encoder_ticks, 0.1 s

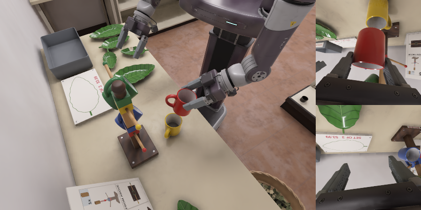R joints 7 -10 80 96 -9 -31 3, 451 -218 231, 71 0 -70, 1 100 0, 94. L joints 10 37 32 108 -61 -52 0, 482 110 211, 53 -60 -60, 77 64 4, 71. Torso joints 861. Base. Camera 813 278 694, -41 -39 -82, -65 76 -2
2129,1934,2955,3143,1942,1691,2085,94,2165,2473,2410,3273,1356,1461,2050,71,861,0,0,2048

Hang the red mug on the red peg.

2128,1934,2955,3143,1944,1691,2083,94,2241,2543,2380,3188,1283,1418,2082,61,861,0,0,2048
